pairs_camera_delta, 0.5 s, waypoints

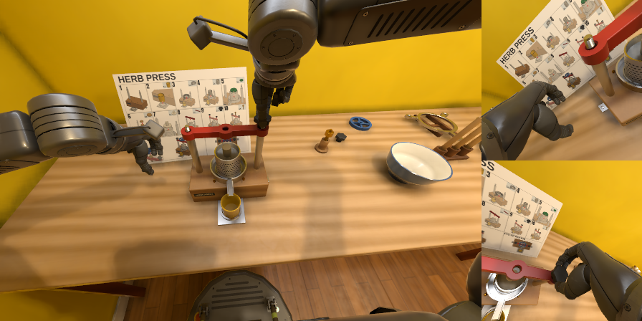R 48 -102 389, -1 65 76, 23 -74 64, 28, tips 9 24 124, 24 65 125, 7 68 125, -10 40 61, -21 40 55. L -235 0 454, -1 65 76, 8 76 -65, 52, tips 15 -13 125, 24 -80 126, 7 -80 125, -10 -40 66, -22 -40 60. Base. Head -5 45. Camera 488, 1 -65 -76

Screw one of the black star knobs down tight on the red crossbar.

R: position x=+1 y=+1 z=+1 rotation rx=+0.1 ry=+13.5 rz=+15.0 grip=-17 thumb thumb_x=+16 thumb_y=+44 thumb_z=-20 index index_x=-4 index_y=-22 index_z=-8 middle middle_x=-2 middle_y=-22 middle_z=-10 ring ring_x=+0 ring_y=+0 ring_z=-3 little little_x=+0 little_y=+1 little_z=-3 | L: position x=+0 y=+0 z=+0 thumb thumb_x=+0 thumb_y=+0 thumb_z=+0 index index_x=+0 index_y=+0 index_z=+0 middle middle_x=+0 middle_y=+0 middle_z=+0 ring ring_x=+0 ring_y=+0 ring_z=+0 little little_x=+0 little_y=+0 little_z=-1 | base forward=+0 left=+0 turn_left=+0.0 | head pan=-0.1 tilt=+0.0
